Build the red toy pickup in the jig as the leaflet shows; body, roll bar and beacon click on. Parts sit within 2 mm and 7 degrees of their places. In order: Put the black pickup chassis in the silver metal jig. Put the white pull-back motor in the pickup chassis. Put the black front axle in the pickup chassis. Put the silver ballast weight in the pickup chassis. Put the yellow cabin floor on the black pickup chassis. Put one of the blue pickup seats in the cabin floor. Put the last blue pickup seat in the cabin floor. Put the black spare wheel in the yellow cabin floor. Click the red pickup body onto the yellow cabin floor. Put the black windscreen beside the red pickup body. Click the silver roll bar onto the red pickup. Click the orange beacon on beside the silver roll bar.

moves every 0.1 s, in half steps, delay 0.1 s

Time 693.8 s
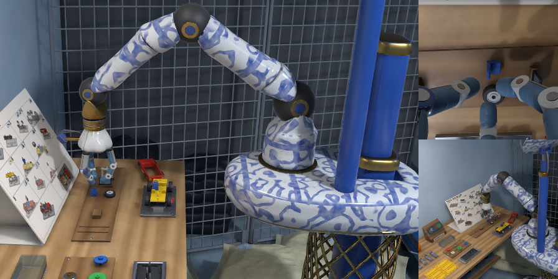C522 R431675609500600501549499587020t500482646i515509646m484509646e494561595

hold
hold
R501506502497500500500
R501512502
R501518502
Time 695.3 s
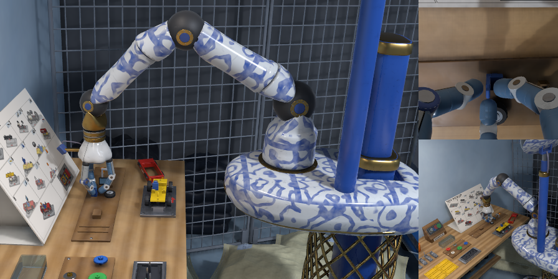C522 R431683609500600500549501587013t500486646i513507646m488507646e491565596

Rt500504500i496498500m504497500
Rt500504500i496498500m504497500
Rt500501500i500499500m502498500
Rt500503498i496497497m504498497
Rt500506496i492495494m509495494
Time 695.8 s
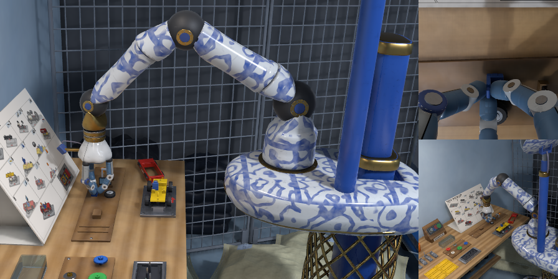C522 R431683609500600499549501587004t500490647i509506647m492505647e491565596

Rt500509495i488493492m511494492
R500498500t500507496i491494495m507496496
R500486500t500506497i493495496m505497497
R506472500
R531456500i493494495
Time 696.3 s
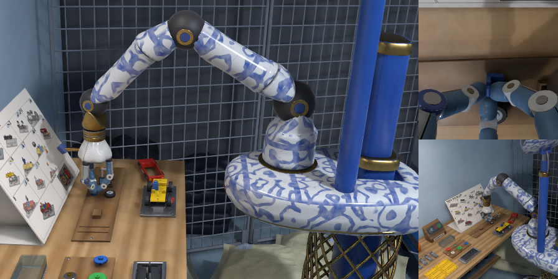C522 R431682609500600499549501587001t500491646i507505646m494503645e492565596

R560444496
R588442492500500503500
R607446492t500508496i491493494m507496496
R615452493501500502500t500509495i490492493m509495495
R617456492t500510495i489491493
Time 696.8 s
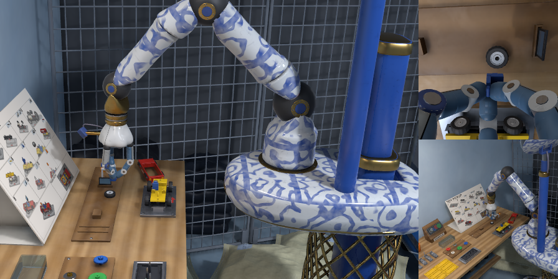C522 R445670608497600499549502587001t500491646i507505645m494503645e506547595

R620462492502498499500
R615470493502498499500
R590492494
R560518496500500500500
R528536499
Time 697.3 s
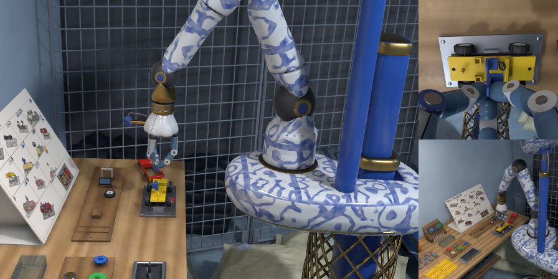C522 R477660605495600500548502588000t500491646i507505646m495503645e529533596

R508542501
R500542500
R500536500
R500520500i490490493
hold
